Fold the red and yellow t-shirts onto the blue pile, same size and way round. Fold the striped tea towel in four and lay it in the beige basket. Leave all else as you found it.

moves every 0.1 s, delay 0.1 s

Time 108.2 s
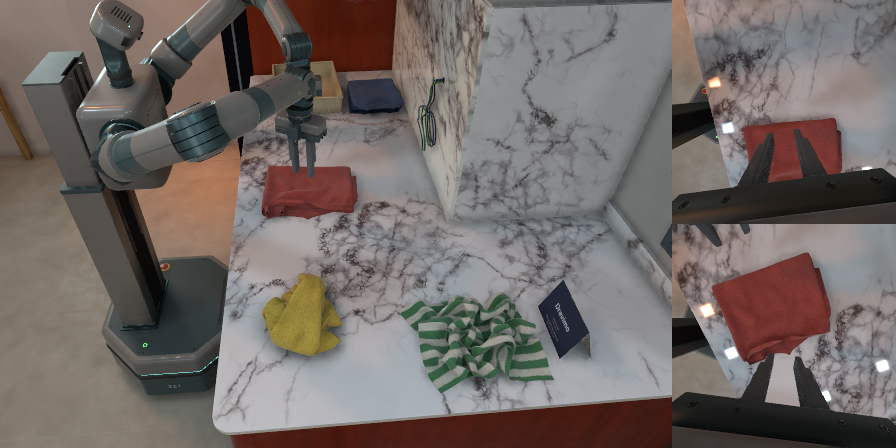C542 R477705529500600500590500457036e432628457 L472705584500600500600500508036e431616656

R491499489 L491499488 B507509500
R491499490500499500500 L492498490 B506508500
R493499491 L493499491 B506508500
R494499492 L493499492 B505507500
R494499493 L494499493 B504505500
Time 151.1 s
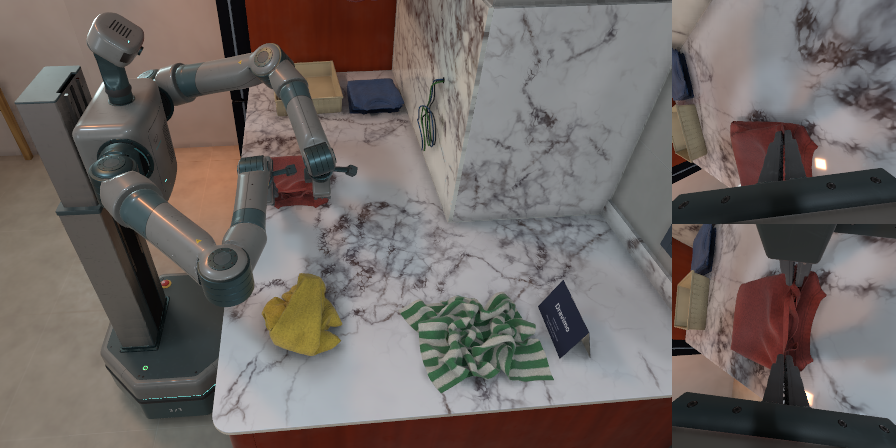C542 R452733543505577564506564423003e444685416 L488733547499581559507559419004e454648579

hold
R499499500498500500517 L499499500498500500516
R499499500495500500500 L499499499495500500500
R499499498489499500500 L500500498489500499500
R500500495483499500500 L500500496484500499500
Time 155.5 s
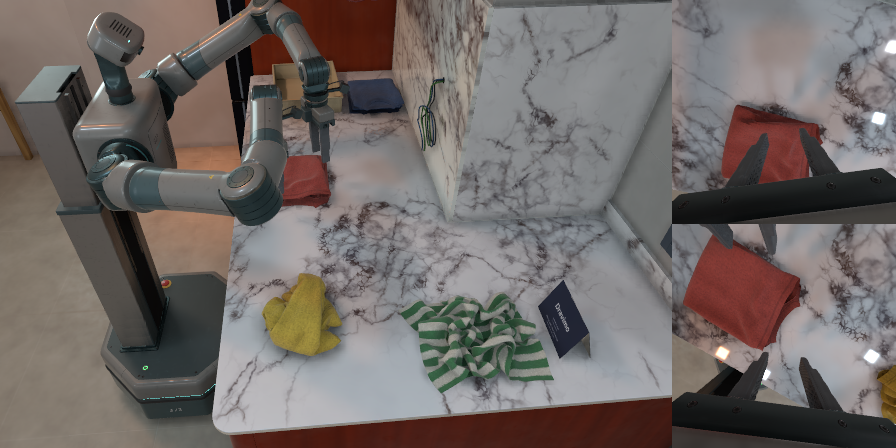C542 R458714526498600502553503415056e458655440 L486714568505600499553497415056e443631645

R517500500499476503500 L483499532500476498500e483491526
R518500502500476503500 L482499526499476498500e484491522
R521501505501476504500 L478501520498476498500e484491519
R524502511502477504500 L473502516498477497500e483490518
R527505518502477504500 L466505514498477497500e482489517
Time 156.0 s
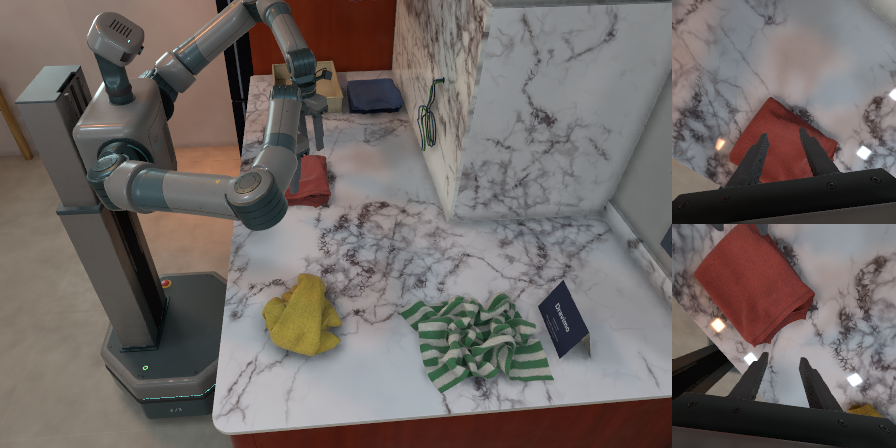C542 R466714526491600500579507439056e461660444 L478714580509600500579493439056e435626655

R530507525503476504500 L460507512497477496500e481488516
R533510531503476504500 L455509510497476496500e481487513
R534512534503476504500 L452511509497476496500e482486510
R533514535503477504500 L453513507497476497500e485487505
R530515533504477503500 L455515506497476497500e489488501
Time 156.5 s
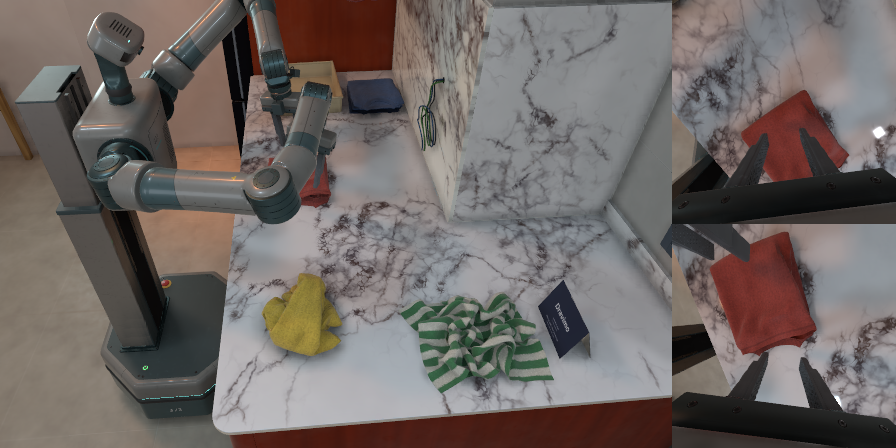C542 R480718538484599500594516471056e468666460 L461718585515599500595485471056e426619660

R525516528504477503500 L462516504497476497500e494490496
R519516522504477503500 L469516503497477496500e498492493
R512517514503481503500 L480516501497481497500e504497491
R506517508502486502500 L489517501498487498500
R502519503 L495518500499492499500
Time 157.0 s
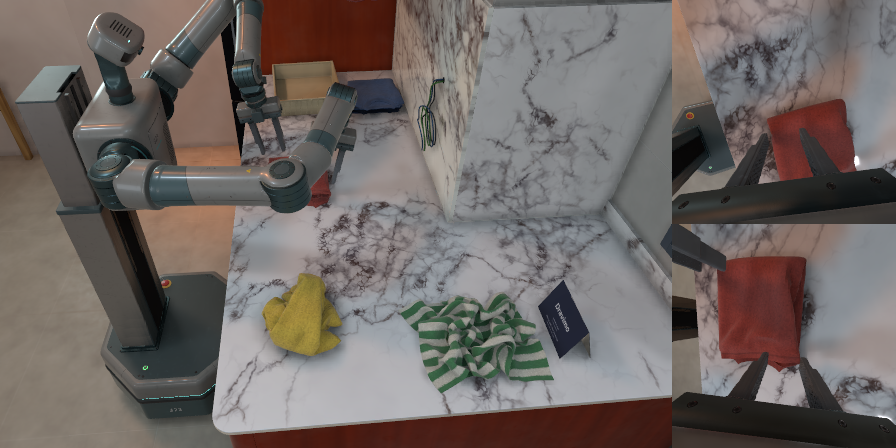C542 R489725549478597499597522503056e471672472 L447725586521598501598479504056e425616658

R500520501 L498520500
R498522499 L500522499
R497522499 L501523499
R496519499 L502520499
R497516500 L501516500
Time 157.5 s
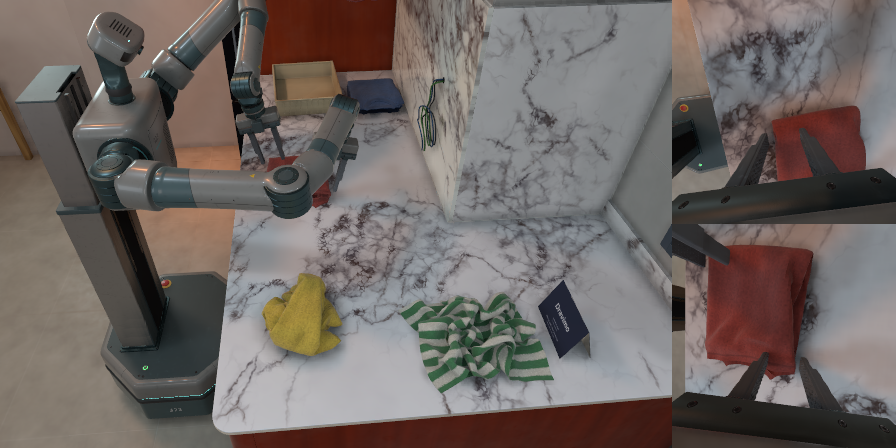C542 R489734549477597498597523508056e472678472 L447734586521598502597479508056e432621655

R497509500 L500509500
R498504500
hold
hold
hold
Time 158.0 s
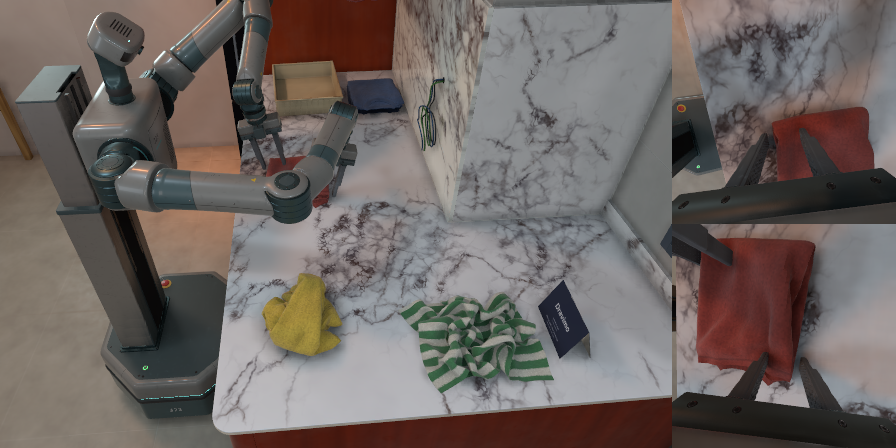C542 R489738549477597498597523508056e472680472 L448738586521598502597479508056e433623655

hold
hold
R499499498 L500500499
L500500498
hold
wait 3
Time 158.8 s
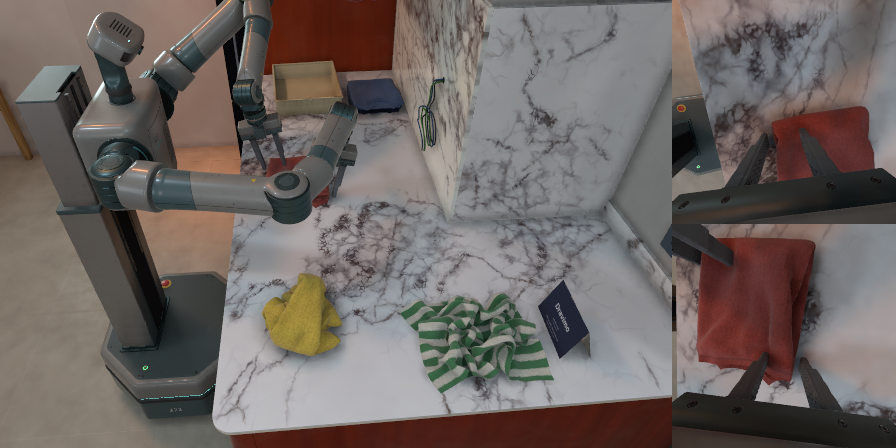C542 R489738549477597498597523508056e472680472 L448738586521598502597479508056e434623654

R497500497500503500490 L502499502500504500490
R494500494500507500500e498499490 L504499504500507500500
R490500490500512500500 L507500507500512500500
R487500488500515500500 L509500508500515500500e492506518
R484500487500518500500 L511500509500518500500e491509521
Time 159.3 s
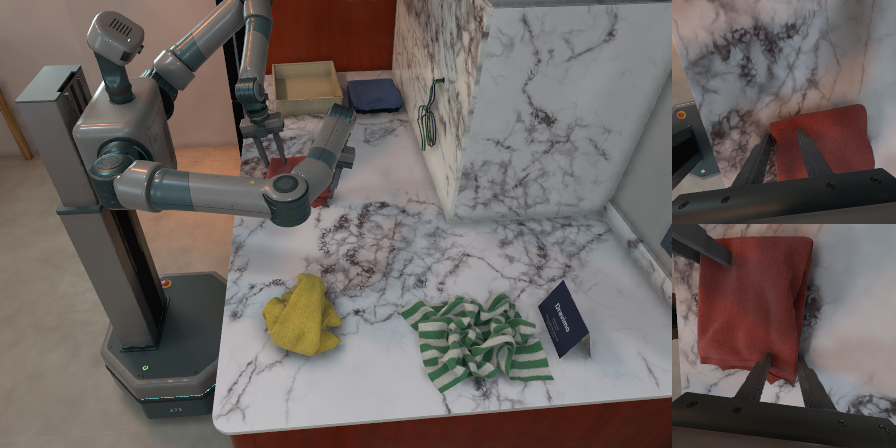C542 R486738546477597501597523496046e471679466 L450738588521598499598479496046e432625659

R483500487500519500500 L513500509500519500500e492516525
R482499488500519500500 L514499508500519500500e496524529
R482499489500519500500 L514500507500519500500e497524525
R481499491500519500500 L514499507500519500500
R480500491500519501500 L515500506500519499500
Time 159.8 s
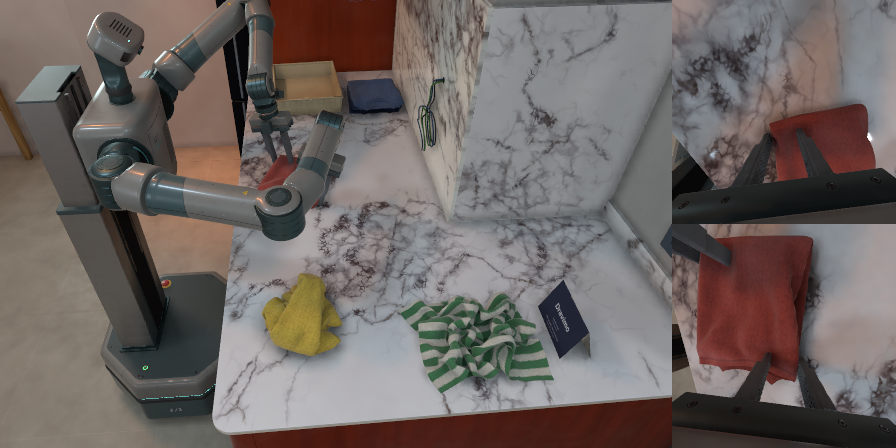C542 R479738541479598507592522469046e468680455 L456738592519598493593480469046e429632669

R480499493500519501500 L515499504500519499500
R480499493500519501500 L515499503500519499500
R479499495500519500500 L515499501500519500500
R479499495500519500500e493498484 L516499501500519500500
R479499497500519500500e494496485 L516499501500519500500e501507504
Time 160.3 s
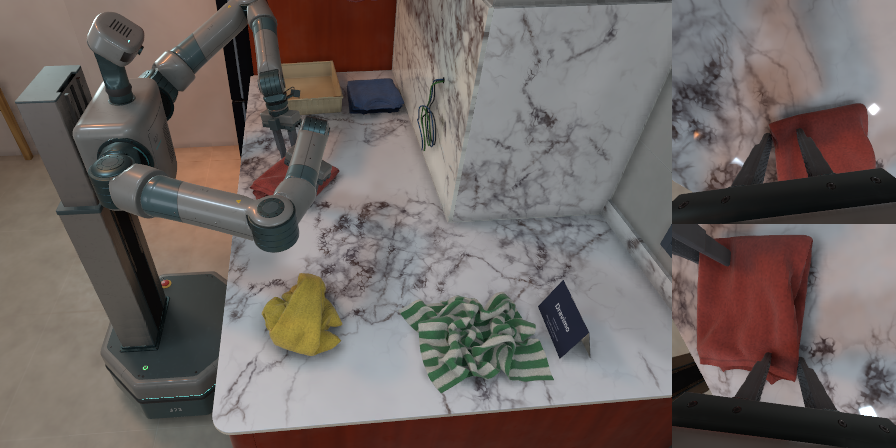C542 R471738539482598513580522444046e465680447 L463738593517598488580479444046e427636674

R479499498500519500500 L516500501500519499500e502508503
R478500499500518501500 L515500499500519499500
R479499501501518501500 L516499498500519499500
R479499501501519501500 L515499497500519500500
R479499503500519500500 L515499496500519500500
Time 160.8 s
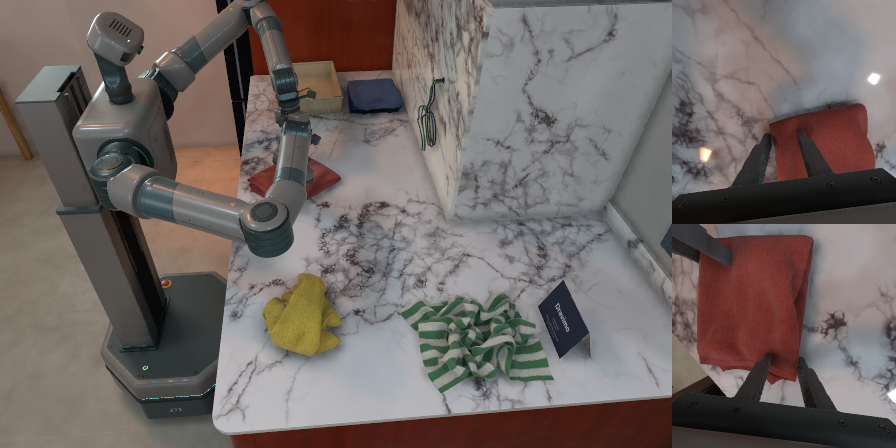C542 R462738538486597518561523424046e462678442 L470738593513598484561479424046e429640675

R479499504500519500500 L515499495500519500500
R479500505500519500500 L515500494500519500500
R480500506500519500500 L514500493500518500500
R480499507500519500500 L514500492500519499500e511509492
R480499509501519501500 L513499492500519499500e511508491
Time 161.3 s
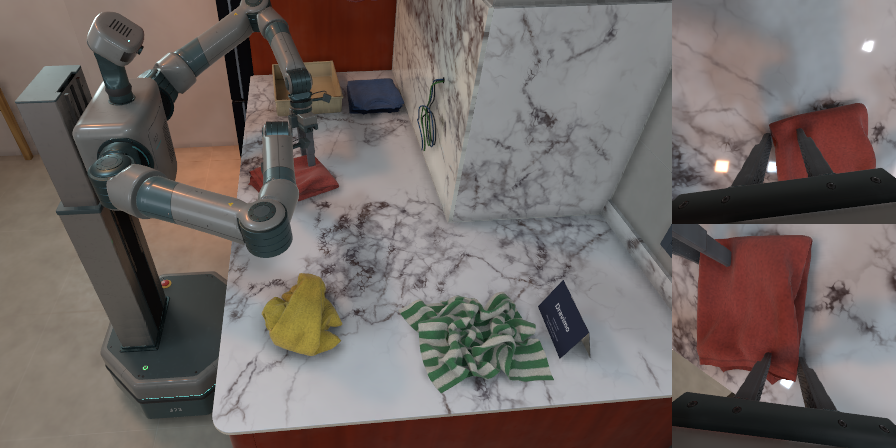C542 R454738540492598520537522410046e462676442 L477738590507598481537479409046e433644673

R481499509501519501500 L513499491500519499500e512509490
R482499510500518501500 L512499490500519500500e513510489
R483500511500518500500 L512499490500518500500e513510489
R485500510500515500500 L510499491500515500500e511508490
R488500508500512500500 L507499493500512500500
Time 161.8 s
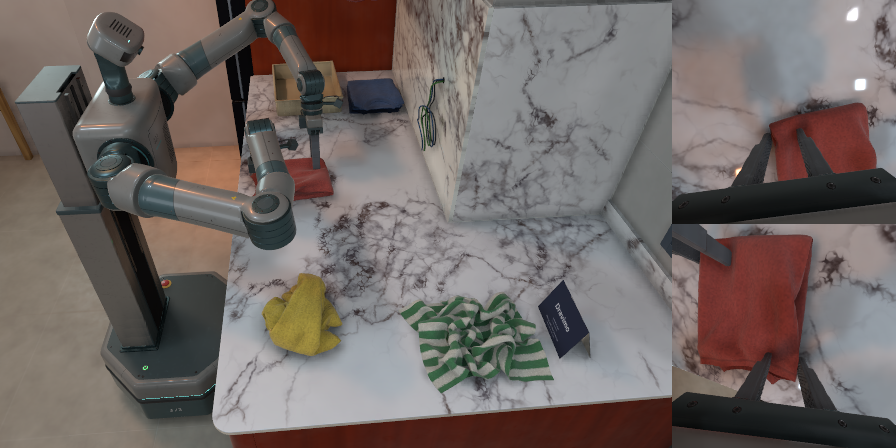C542 R446738545498598522511522403046e464674447 L483738586502598479511479403046e437647669

R492500505 L503500495
R496499503500504500500
R498499501 L500499499500501499500
hold
hold
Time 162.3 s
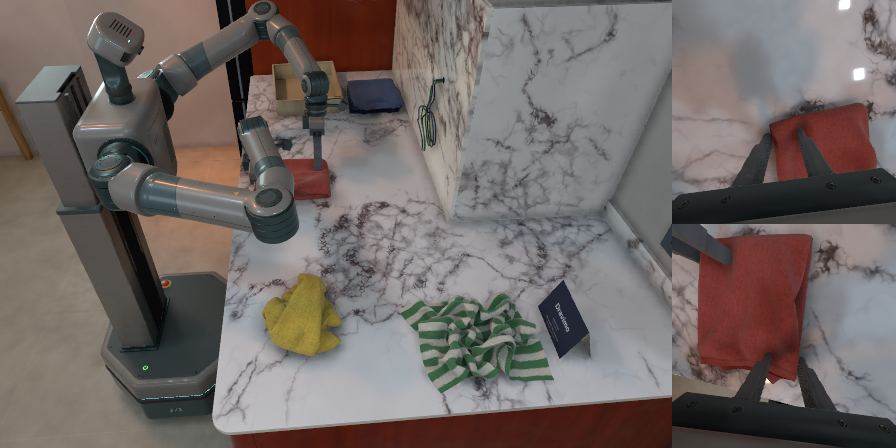C542 R445738546499598522504522403046e465674449 L484738585501598479505479402046e439648668

hold
R499494499500499500510 L499492500501499500540
R499487499498499500500 L499484501502499500540
R499478498497498500500 L500474501503498500534
R499473497496497500500 L501469502504498500500e498481491
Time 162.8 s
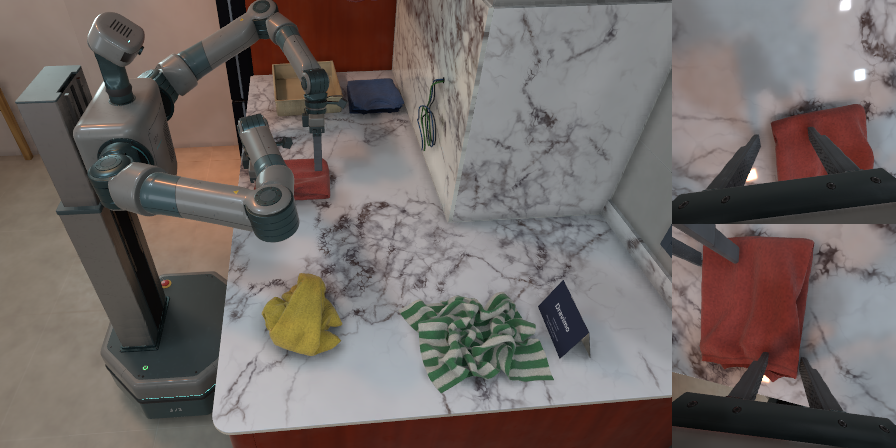C542 R445735546499598520505520402056e465671450 L484734586501598481506481402090e438646667

R499471495495495499500 L504473501505498500500
R500471493494493498500 L506480498506498501500
R500472492493489497500 L511490492506499501500
R499473491493484497500 L517496484506499501500
R499474490492481496500 L523499476507500500500
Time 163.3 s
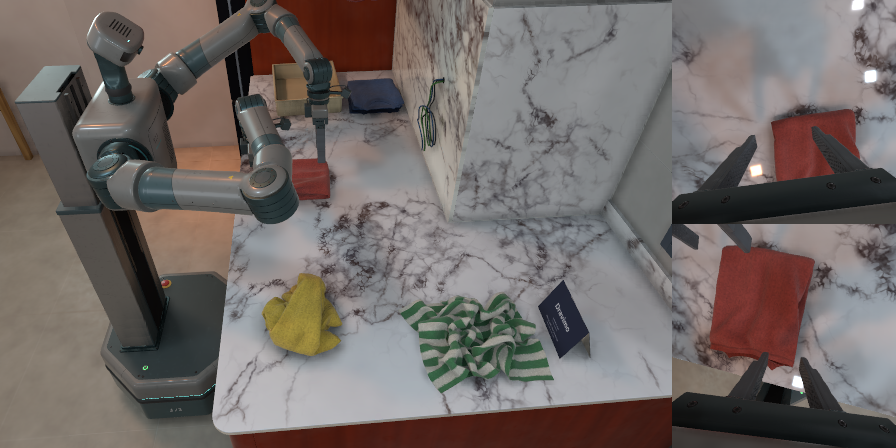C542 R445722543500599512519512402056e465660453 L488726584501599489508489401100e440640659

R499476488492480496500e497478507 L526499471507500500500e524498451
R498478487492480495500 L524499470507500500500e522499450
R498479487493480495500 L520499473506500500500e518500455
R497481488494479496500 L512501480505500499500
R498482489496479497500 L506504486503500499500
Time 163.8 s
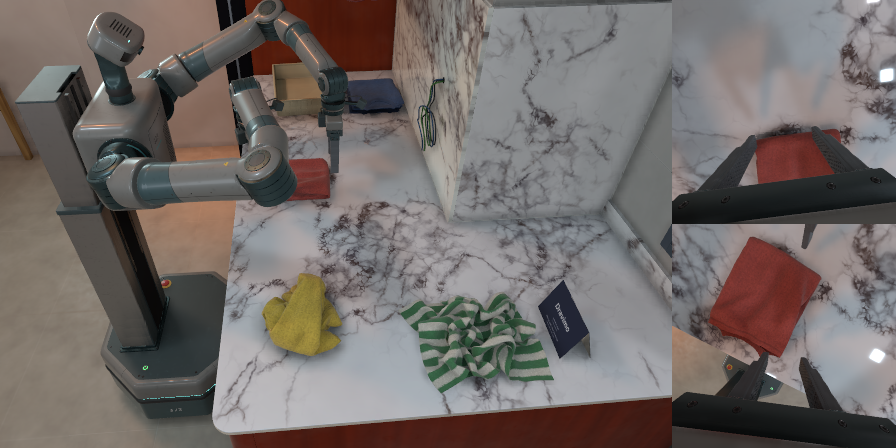C542 R445713538505600502547499412056e463652455 L498726572499600499508499400100e449639640

R498483490497478498500 L502510491
R498484489498478498500 L500516493
R498486489498478498500 L500522495
R497487489498479498500 L500525496
R497490491498482498500 L499523497e507514495
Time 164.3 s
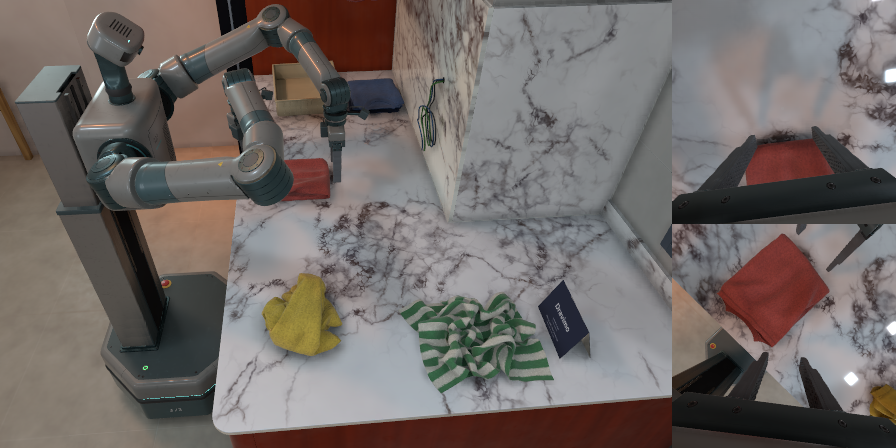C542 R444707533507600501573495432056e461650452 L499734569500600500508500400100e452643637

R498492493499486498500 L499519498e505510495
R498496496499492499500 L499511500
hold
R499499500
hold
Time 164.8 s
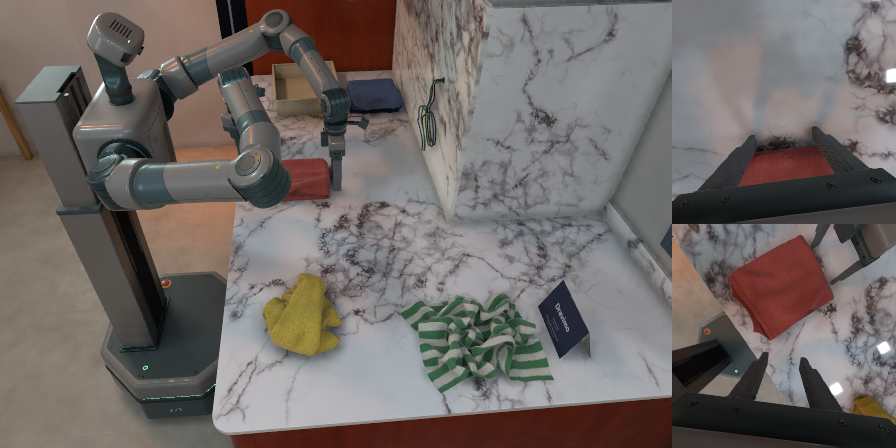C542 R444705531509600501581493442056e461650451 L499739569500600500508500400100e453645636

R499499501500500500500
hold
hold
hold
R499499501
hold
R498499501
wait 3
L494499500
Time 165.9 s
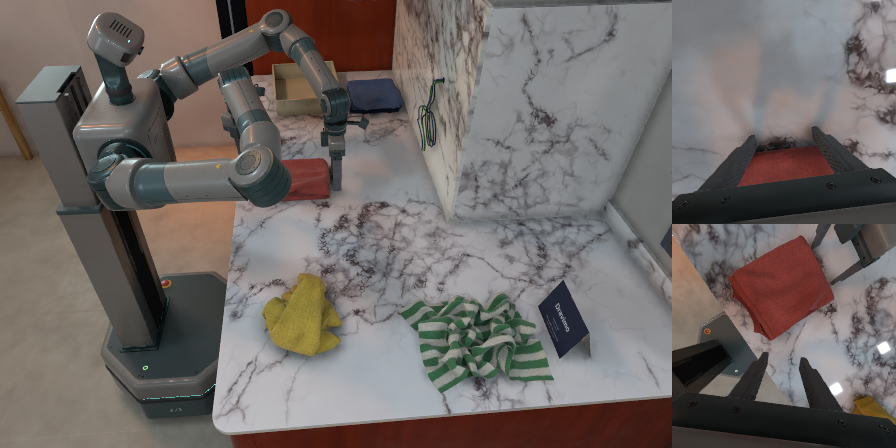C542 R444705531509600501581493442056e461650451 L499739569500600500508500400100e453645636

L489499500
L482499499
L477499499
L474499499
L473499499e496493504
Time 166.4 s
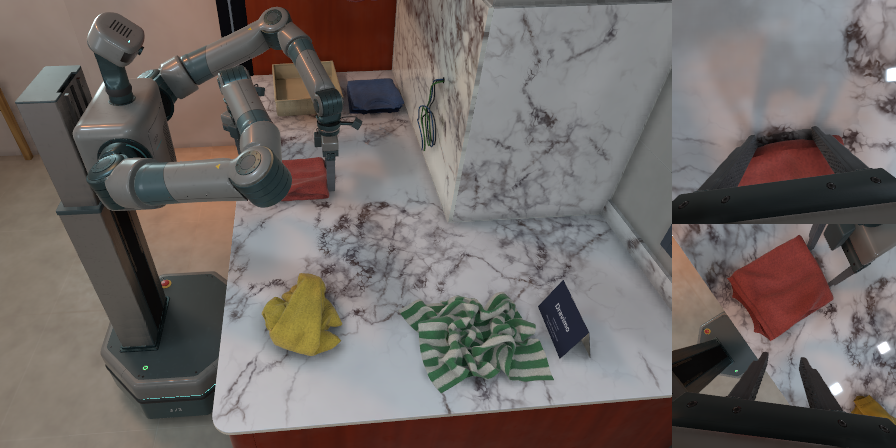C542 R444705531509600501581493442056e461650451 L492739568501600500508500400100e451643638

L473499498e496492503
L472500498e496492502
L472500498
L473500498
L477499499
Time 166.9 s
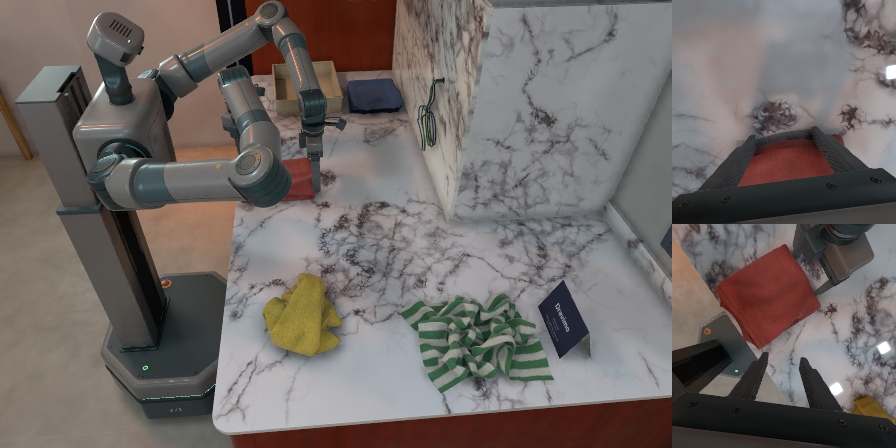C542 R444705531509600501581493442056e461650451 L480739567501600500508500400100e449639640

L482499499
L489499499
L494499500
hold
hold
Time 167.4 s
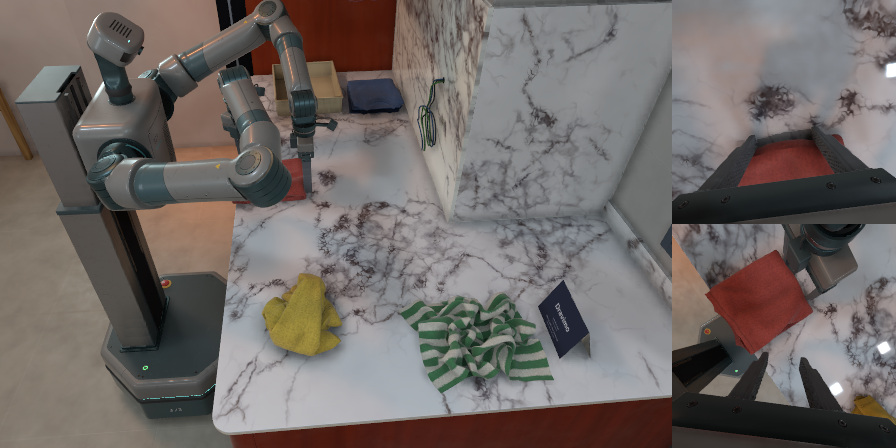C542 R444705531509600501581493442056e461650451 L476739567500600500508500400100e449638641

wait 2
L494499499
L488499498
L484499498e499496498
L484499498e499496497
hold
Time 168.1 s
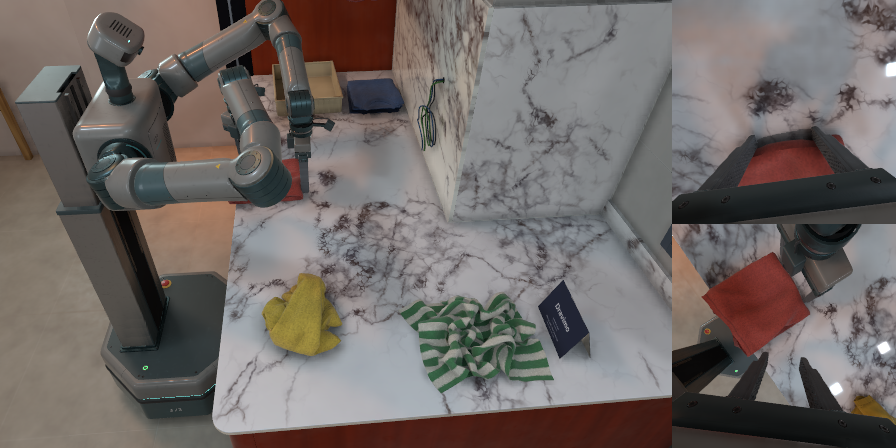C542 R444705531509600501581493442056e461650451 L472739566500600500508500400100e448637640

L494500499
hold
L498499500
hold
hold
L504498501
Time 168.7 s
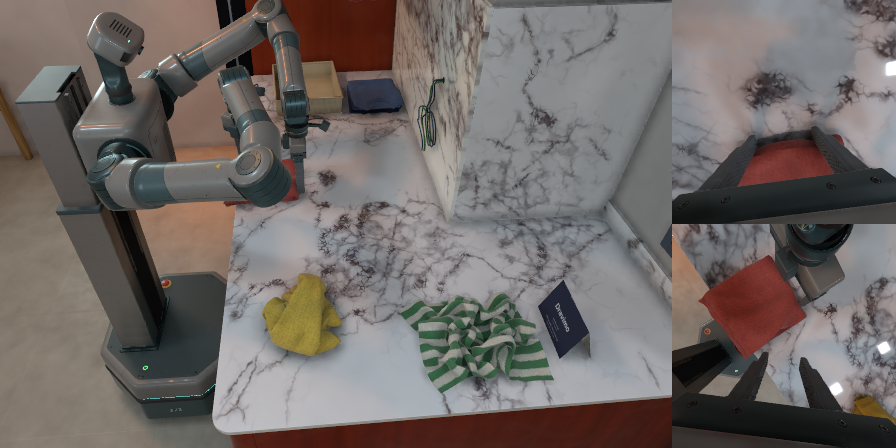C542 R444705531509600501581493442056e461650451 L470739566500600500508500400100e448636640

L509495501
L513490502
L513484504500499500500
L508476507500494500500e493490505
L502468510500488500500e488482508
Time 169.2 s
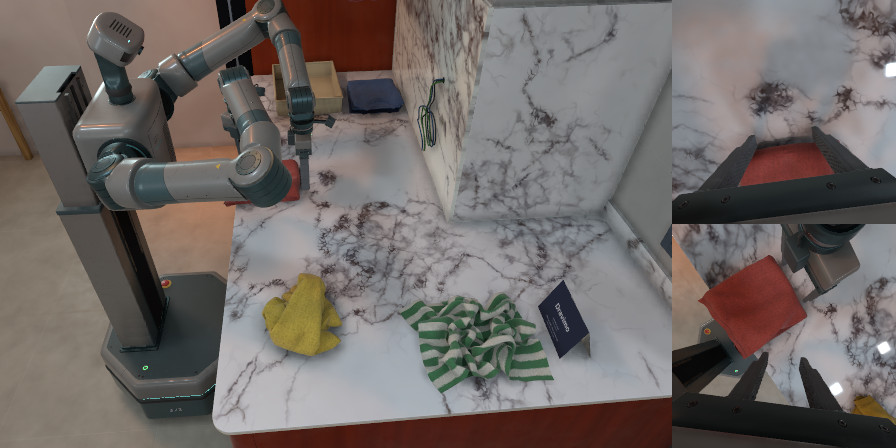C542 R444705531509600501581493442056e461650451 L475735567500600500510500401100e447636642

L496460514500484500500e482476512
L492456517500482500500e479475515
L490461518500480499500e478476516
L489468517500479499500e479479515
L488475516500478499500e480481514
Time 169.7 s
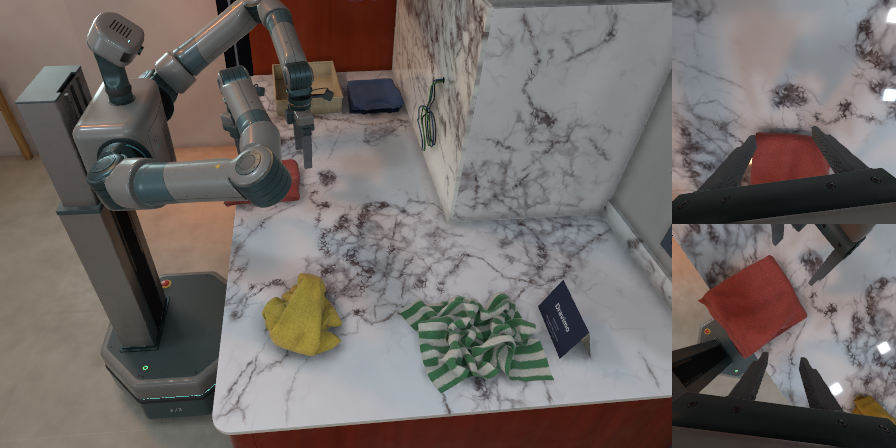C542 R444705531509600501581493442056e461650451 L472718574501600499537499407100e438625648

L486478515499477499500e480481513
L483480514499477498500e479481513
L479481514499477498500e478481512
L477483513500477498500e477481511
L475484513500476498500e476481510
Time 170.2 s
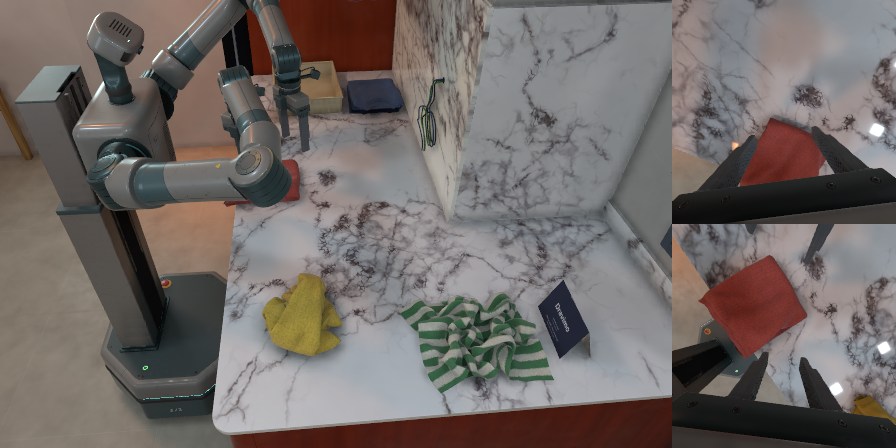C542 R444705531509600501581493442056e461650451 L465710580504600499566496425100e427616654

L473487512500476498500e475481509
L470488511499477498500e474481508
L468491511499477498500e473481508
L467493511499477498500
L470495509499480499500
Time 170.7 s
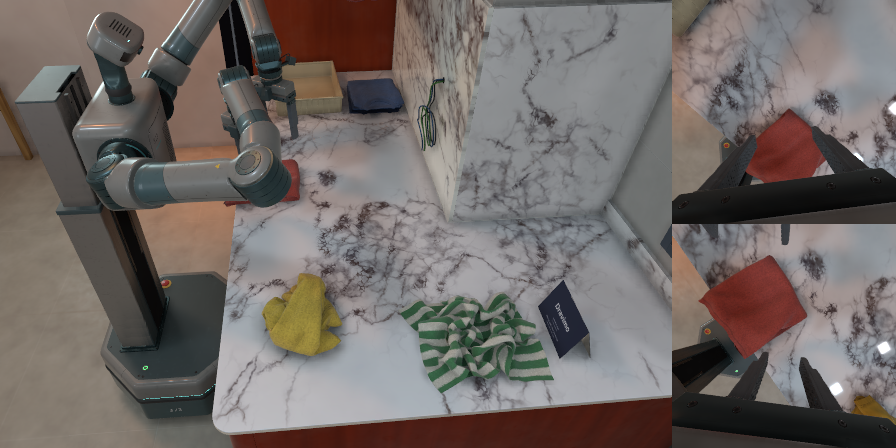C542 R444705531509600501581493442056e461650451 L453706585508600500588493453100e415607657

L476497506500485499500
L485498503500491500500
hold
hold
hold
